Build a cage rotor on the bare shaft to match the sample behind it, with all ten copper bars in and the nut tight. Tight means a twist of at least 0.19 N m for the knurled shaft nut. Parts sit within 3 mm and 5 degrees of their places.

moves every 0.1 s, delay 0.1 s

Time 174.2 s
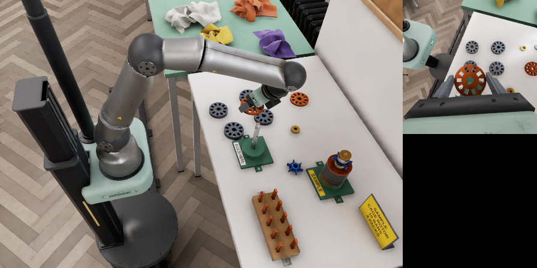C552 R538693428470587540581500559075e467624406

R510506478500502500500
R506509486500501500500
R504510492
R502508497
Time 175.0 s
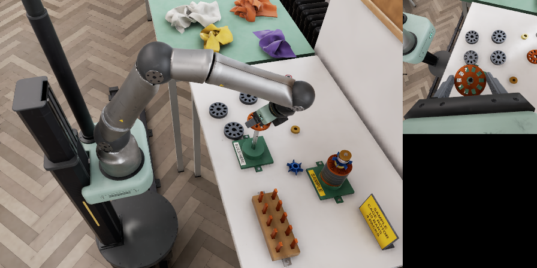C552 R542698420471587541582500557075e471626404

hold
hold
hold
R501504500
R501509500
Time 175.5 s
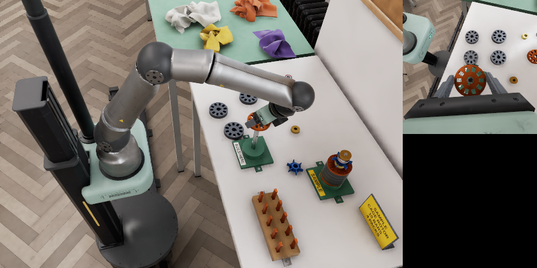C552 R542699420471587541582500557075e471626404

R500512500
R500512500
R500513500
R500514500
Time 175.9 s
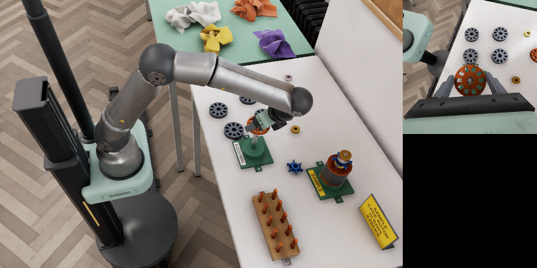C552 R542705420471586541582500557075e472627403

R501517500
R501519500
R501518500
R501517500
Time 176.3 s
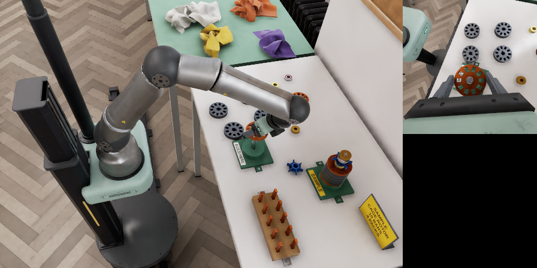C552 R542712420471586541582500557075e474629403

R501518500
R501519501
R501520501
R501522500
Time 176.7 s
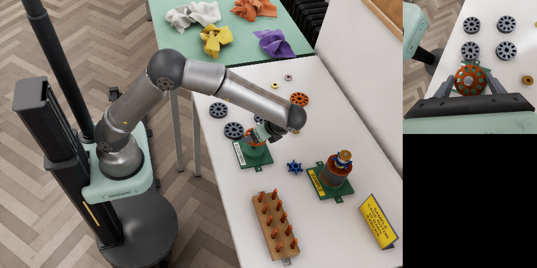C552 R542720420471586541582500557075e477630402

R501524500
R501523500
R501519500
R501514500
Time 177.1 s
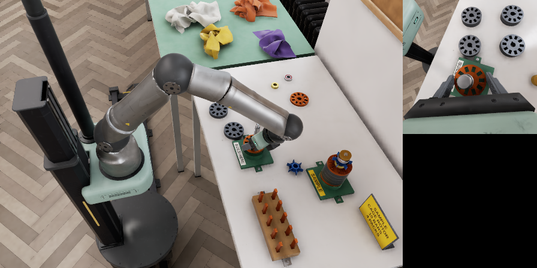C552 R542731420471586541582500557075e481634401

R501507500
R501503500500500499517
R501501500
R500500500500500500500
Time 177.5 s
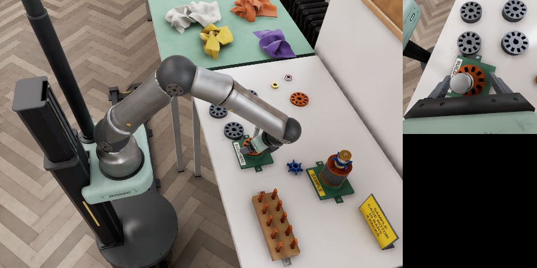C552 R542734420472587541582500557092e482634401

R500500500
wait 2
R500496500
R500490500
R500477500e491493498
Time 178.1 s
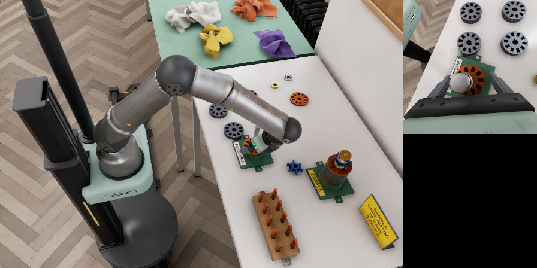C552 R542732421472587541582500557092e481634401

R500465500
R500458502
R502457507
R506462518500499501500
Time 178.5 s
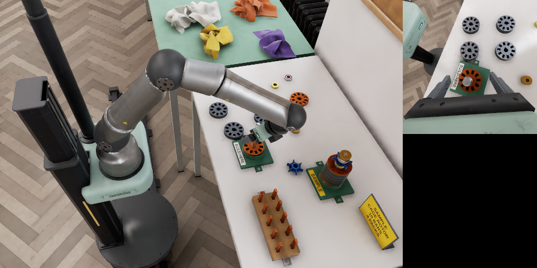C552 R542714422472587541582500557092e475629403

R511472531500498501500
R516493545
R518513553500498500500
R519530556500497500500
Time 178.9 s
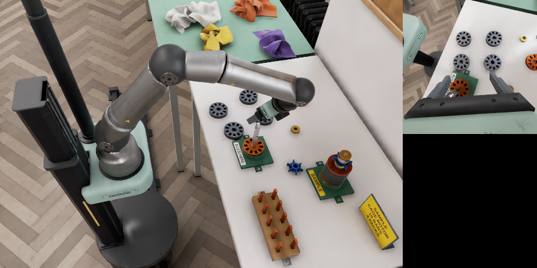C552 R549710440470587540580501559092e481632409

R519541553
R516546544500499500500
R512545534501499499500
R507536521501499499500
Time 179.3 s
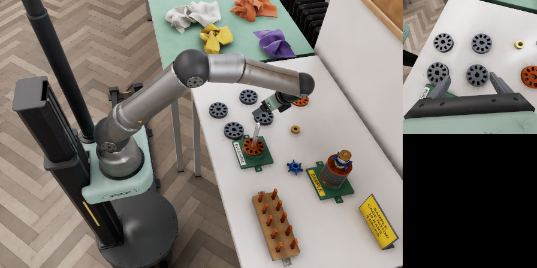C552 R556729459469586539579501562092e493643416

R504526510
R501514503
R500505500
R500501499
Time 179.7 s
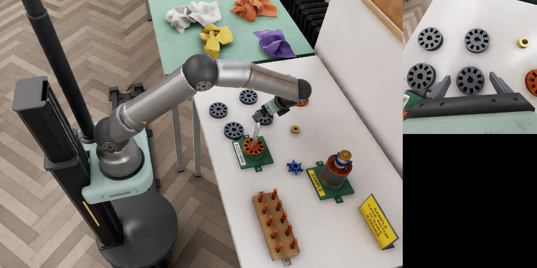C552 R557736462469586539578500562092e496647418

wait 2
R500500500
R500501500
R500504500
R500509500
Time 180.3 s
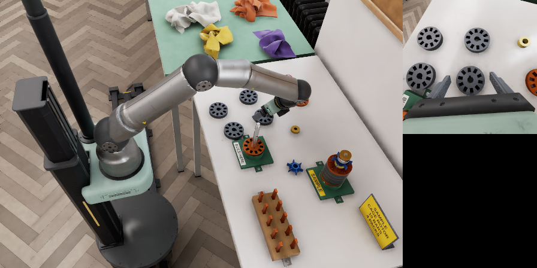C552 R557737462469587539578500562092e496647418

R500513500
R501515500
R501510500
hold
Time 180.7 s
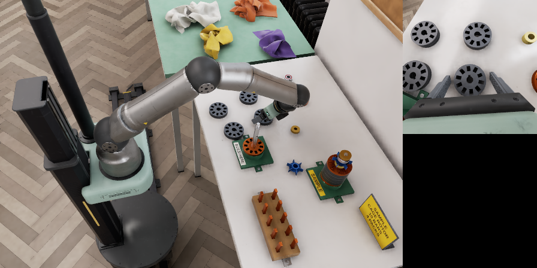C552 R557742462469586539578500562092e498649418

hold
R500500500500500500460
R500500500500500500460
R500500500500500500460
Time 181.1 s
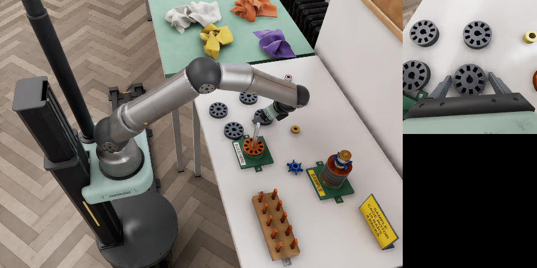C552 R557742462469586539578500562075e498649418

R500500500500500500490
R500500500500500500490
R500500500500500500490
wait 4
R500496500
R499489499500499500500
R498475496500493500500
R497462491500486500500
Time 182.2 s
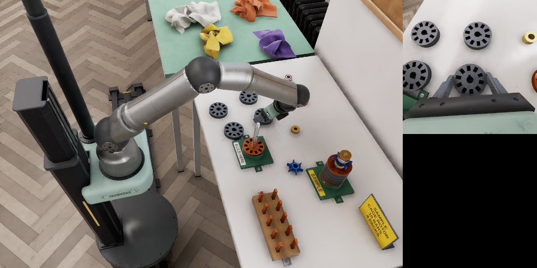C552 R557739462468586539577500564076e497648418

R495454485500476500500
R493452481500467500500
R492452478500462500500
R491452476500460500500
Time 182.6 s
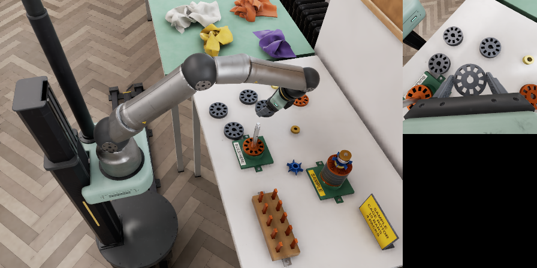C552 R555722456458587526552500585076e496646418

R491451475500459501500
R492452476500459501500
R493460477500460500500
R492469476499460500500e488488500
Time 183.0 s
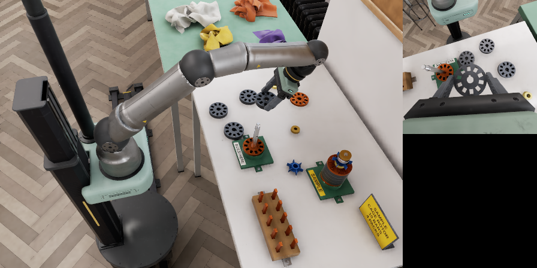C552 R551699444451587494486500599076e493643421

R493481476499459501500
R494492476500459501500
R494497476500459500500
R493498476500460500500
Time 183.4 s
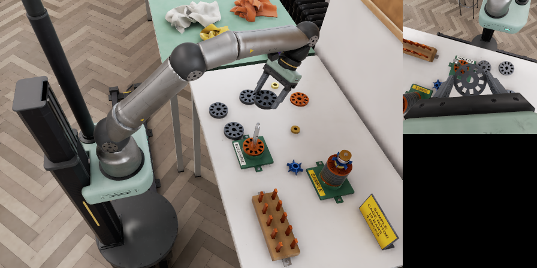C552 R548693433463587466431500573076e484635418

R494499478500460500500
R495499478500461500500
R495498480499465500500
R495499483500469500500
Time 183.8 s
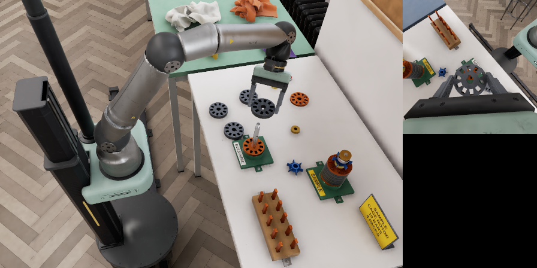C552 R545693424486587452404500528076e472627415

R496501488500475500500
R497502491500481500500
R499507494500488500500
R499510496500494500500
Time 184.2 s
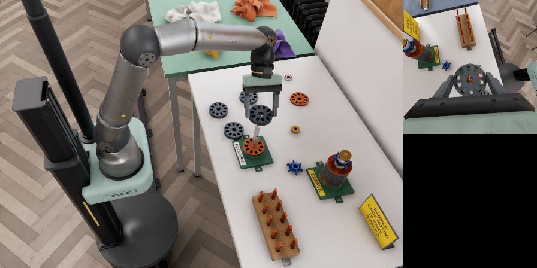C552 R544694418507587450401500486076e459620413

R499508499500497500500
R500504500
R500502500
R500503500
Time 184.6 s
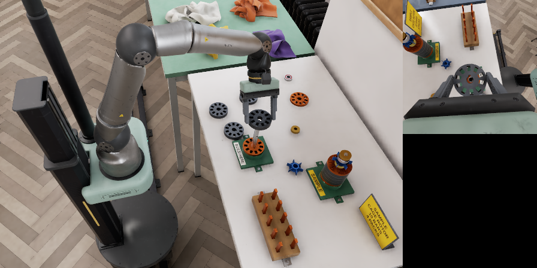C552 R543697417509587451402500482076e459620412

hold
hold
hold
R499504500
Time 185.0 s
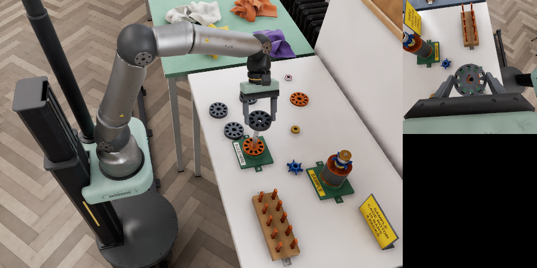C552 R543698417509587451402500483076e459620412

R498510500
R499512500
R499512500
R500514500e507502496
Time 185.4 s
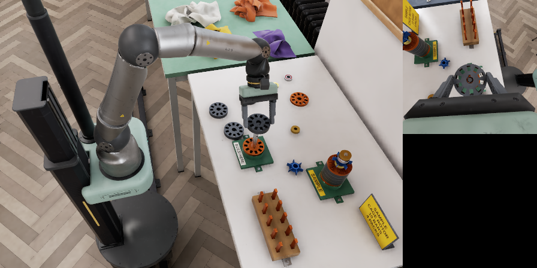C552 R543704417508587451402500483076e460621412

R500516500
R499519500
R500520501
R500519500
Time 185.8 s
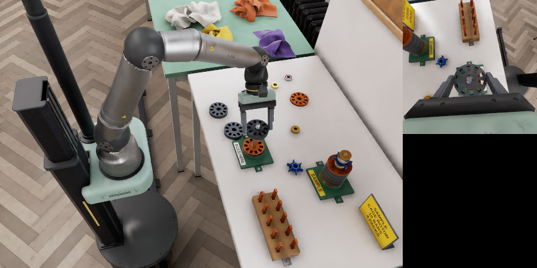C552 R543712417509587451402500483076e464622411

R500517500
R499518500
R500522500
R500524500
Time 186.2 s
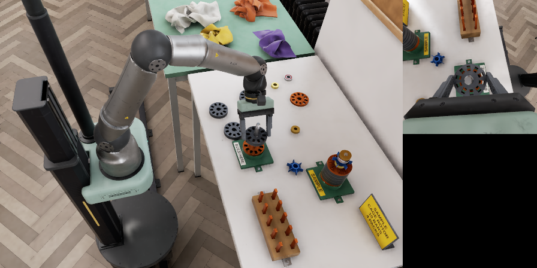C552 R543721417509587451402500482076e468624411

R500524501
R499520500
R500515500
R500507500
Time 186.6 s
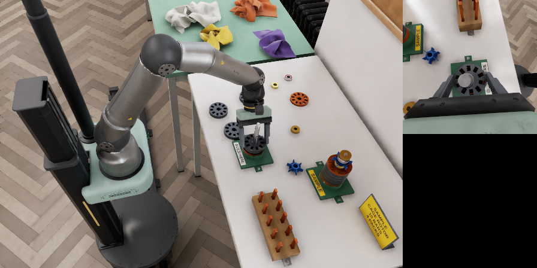C552 R543730417509587451402500483076e473627411

R500503500500500500516
R499501500
hold
hold
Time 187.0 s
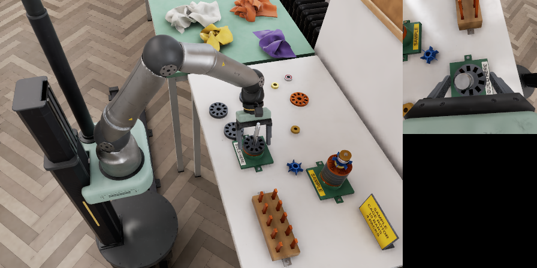C552 R543731417509587451402500483092e473627411

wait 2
R500497500
R500493500
R500489501
R498487503
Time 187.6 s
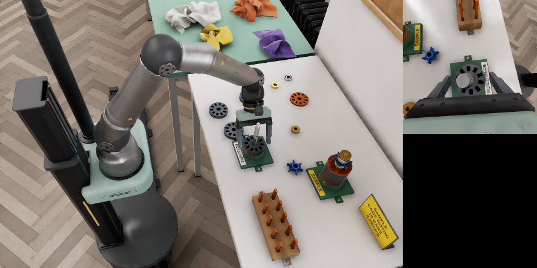C552 R543729417509587451402500482092e472626411

R493490511500499500500
R487496521500498500500
R480500533500497500500
R475501540500497500500
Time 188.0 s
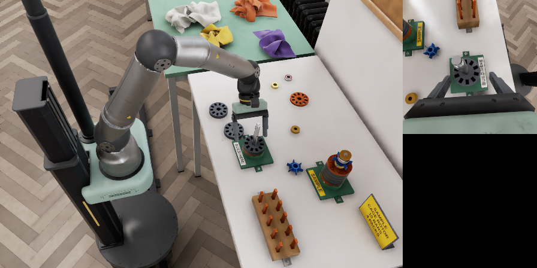C552 R537726426510587451402500480092e468624415

R475508539500497500500e500501511
R479517533500497500500
R487521521
R493521512500499500500
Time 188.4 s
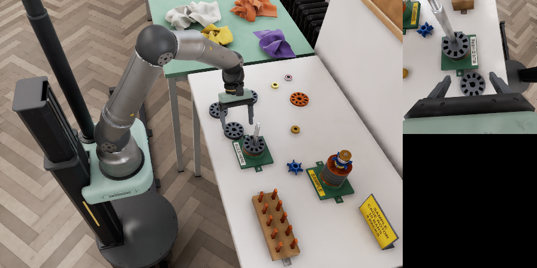C552 R529732441513586451403501476092e470625419

R497515504
hold
R500501500
hold
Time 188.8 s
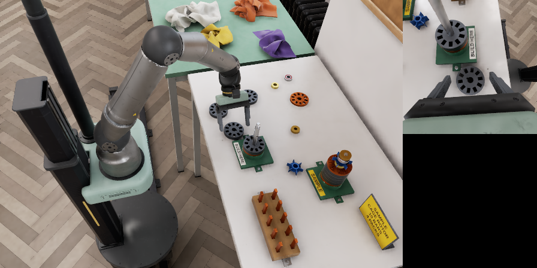C552 R528736442513586451403500475092e472627420

hold
hold
R500504500
R500509500
R500513500
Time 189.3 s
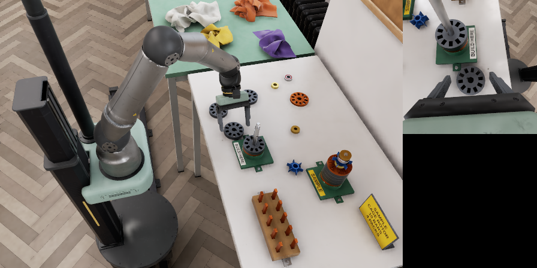C552 R528737442513587451403500475092e474628421

R500514500
R500510500
hold
hold
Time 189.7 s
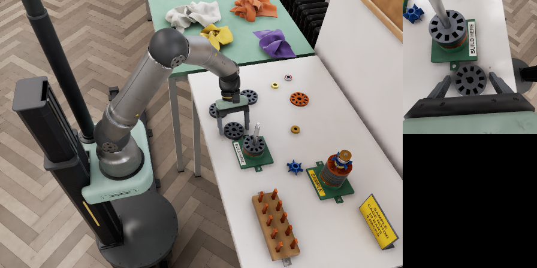C552 R528742442512586451403500475092e476629421

R500500500500500500460
R500500500500500500460
R500500500500500500460
R500500500500500500490
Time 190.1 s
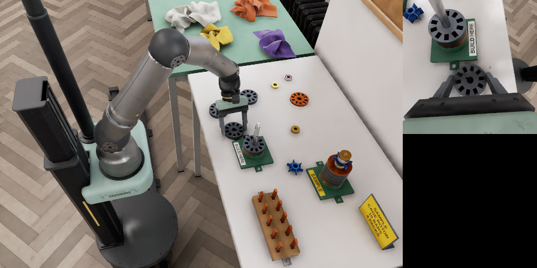C552 R528742442512586451403500475075e476629421

R500500500500500500490
R500500500500500500490
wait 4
R500495500
R500488500
R500475500
R501462500500501500500
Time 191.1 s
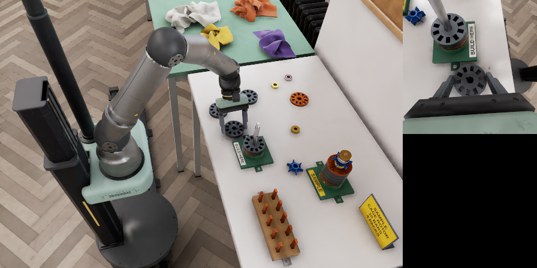C552 R528737442512587451403500475075e473627421

R502454497500504500500
R504452493500509500500
R509452484500520500500
R514452475499530500500
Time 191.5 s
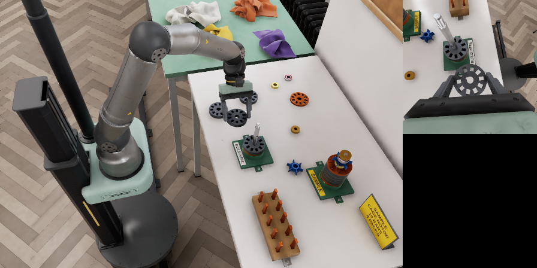C552 R530716438505587451400500492075e464622418

R517453471499535500500
R518454470500538500500
R517461471500536500500e521511489
R515472474499531500500
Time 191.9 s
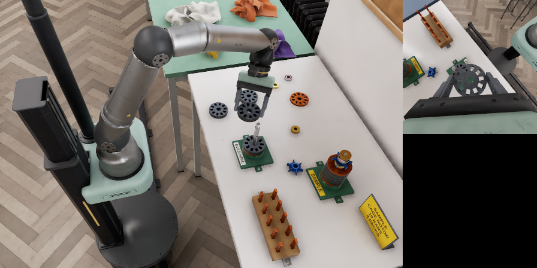C552 R537697425478587456411500545075e470625415

R512486479499525500500
R509498485500519500500
R506507490500512500500
R503510495499507500500
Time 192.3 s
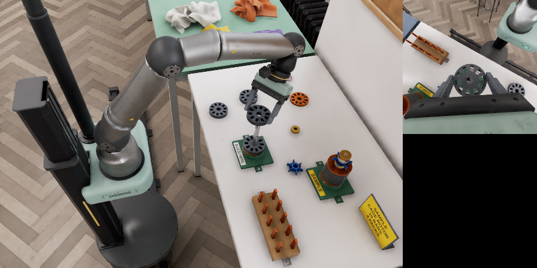C552 R541695418465587464428500570075e476629412

R501508499
R501505500500501500500
R500503500
R500503500
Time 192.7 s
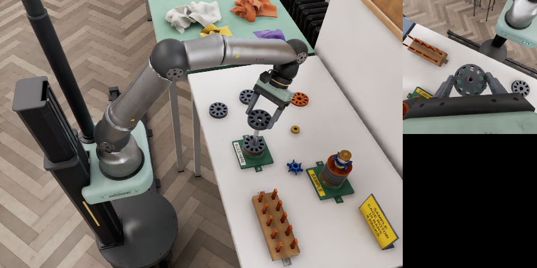C552 R542698418464587465430500572075e478630412

hold
hold
hold
R500504500
R499509500
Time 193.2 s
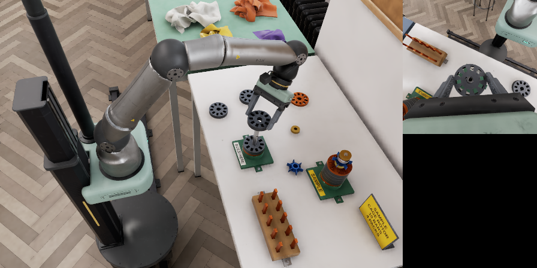C552 R542698418464587465430500572075e478630412

R499511500
R500511500
R500512500
R500513500
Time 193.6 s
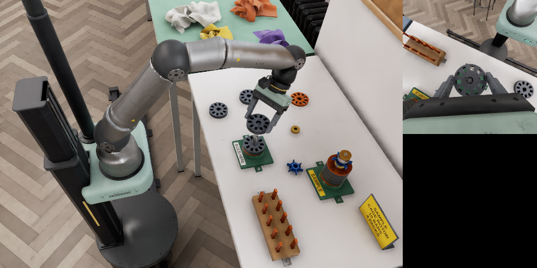C552 R541703418464587465430500572075e479631411

R500516501
R500518501
R500517500
R500516500
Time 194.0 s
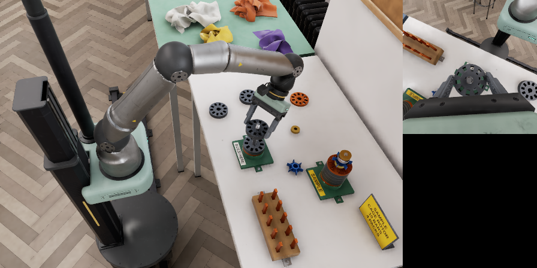C552 R541711418464586465430500572075e481633411

R500517500
R500518500
R500519500
R500521500
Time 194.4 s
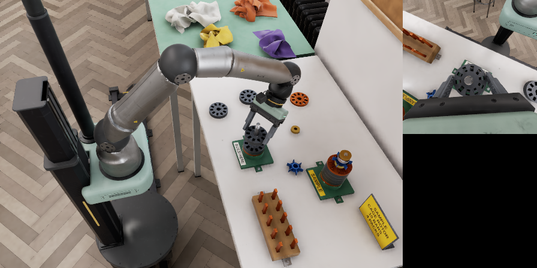C552 R541720418464587465430500572075e484635411

R500518500
R500513500
R500507500
R500503500500500500517
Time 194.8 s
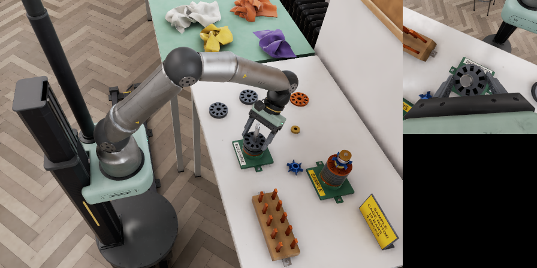C552 R541727418464587465430500572075e486637411

hold
hold
hold
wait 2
R500496500
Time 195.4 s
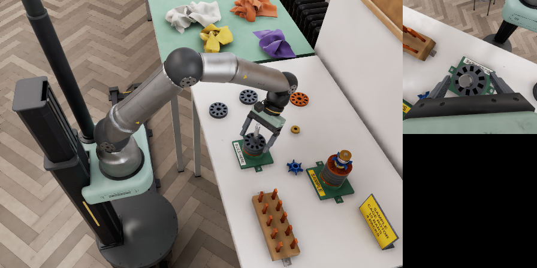C552 R541727418464587465430500572092e486637411

R500489500
R500476500
R499464501
R495457507
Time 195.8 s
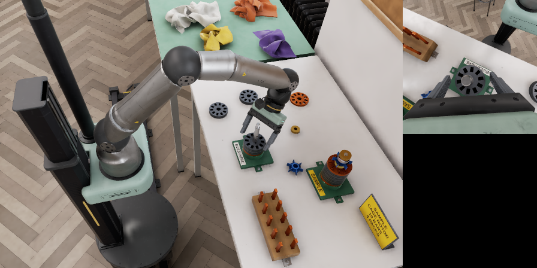C552 R541720418464587465430500572092e482634412

R491455516
R483459530e483488507
R476466541
R471484549
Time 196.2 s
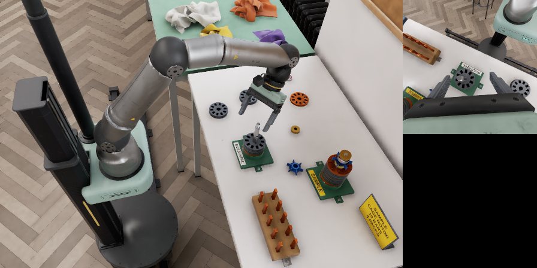C552 R537703425465587465430500572092e476629414

R469503553
R469523554
R469537553
R472544549
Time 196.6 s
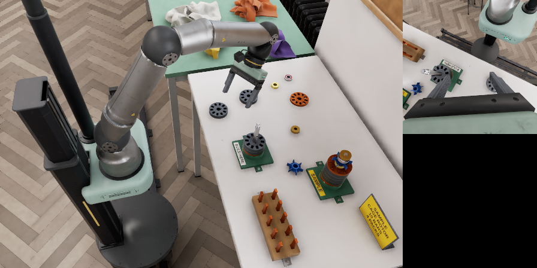C552 R523705451465587464430501572092e473628424

R476546542
R482547530
R489545519
R495537509
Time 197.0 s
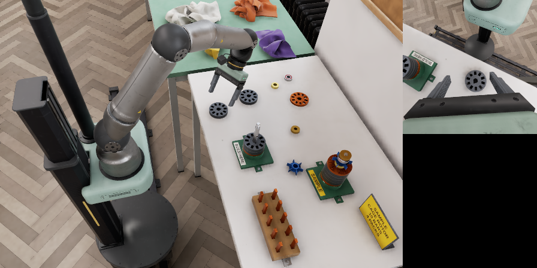C552 R513726467464586464430501572092e480633431

R499527503501500500500
R500514500
R500505499
hold
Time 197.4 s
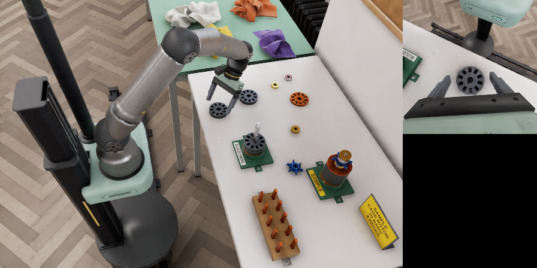C552 R512736468464586465430500572092e483636433

R501500500
hold
hold
R500504500e504502498
